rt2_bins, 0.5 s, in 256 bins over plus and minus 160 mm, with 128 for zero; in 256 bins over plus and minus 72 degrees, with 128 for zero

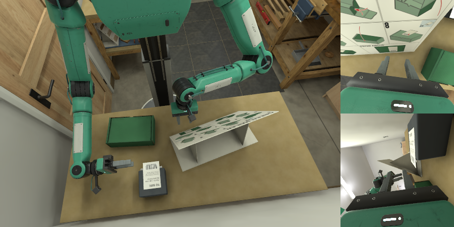R 557 -170 137, 2 100 0, 0 0 -100, 30. L 396 98 139, 17 0 -99, -1 -100 0, 44. Base. Camera 732 31 876, -46 1 -89, 13 99 -6

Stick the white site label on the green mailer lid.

0 128 149 84 128 128 128 185 128 128 128 128 128 128 152 128 128 128
